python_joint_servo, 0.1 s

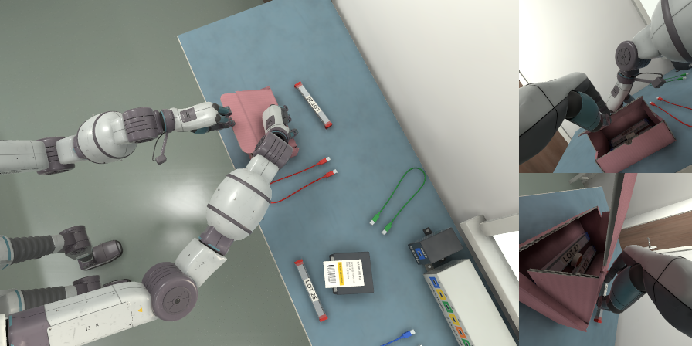R joints 84 7 -56 54 67 -46 -75, 969 132 884, 61 3 -79, -5 100 0, 20, tips 21 30 154, 23 86 155, 9 54 93. L joints 38 13 -11 120 -1 -59 16, 774 160 994, 61 -2 -79, -79 4 -61, 0, tips 21 -50 153, 25 -67 155, 9 -55 85. Torso joints 476. Base. Camera 701 -287 2123, 9 23 -97, 94 -35 1
right.servo_j([1.472, 0.114, -0.985, 0.946, 1.177, -0.800, -1.316])
right.gripper.move(0.020)
right.move_thumb(0.021, 0.030, 0.154)
right.move_index(0.023, 0.086, 0.155)
right.move_middle(0.009, 0.054, 0.093)
left.servo_j([0.666, 0.223, -0.199, 2.101, -0.022, -1.035, 0.285])
left.gripper.move(0.000)
left.move_thumb(0.021, -0.050, 0.153)
left.move_index(0.025, -0.067, 0.155)
left.move_middle(0.009, -0.055, 0.085)
torso.move(0.476)
base.move(0.000, 0.000, 0.000)

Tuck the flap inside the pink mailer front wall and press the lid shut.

right.servo_j([1.471, 0.112, -0.985, 0.940, 1.180, -0.798, -1.321])
right.move_thumb(0.021, 0.029, 0.153)
right.move_index(0.022, 0.086, 0.155)
right.move_middle(0.008, 0.055, 0.092)
left.servo_j([0.552, 0.195, -0.207, 2.080, -0.229, -0.754, 0.399])
left.move_thumb(0.021, -0.052, 0.152)
left.move_index(0.025, -0.065, 0.155)
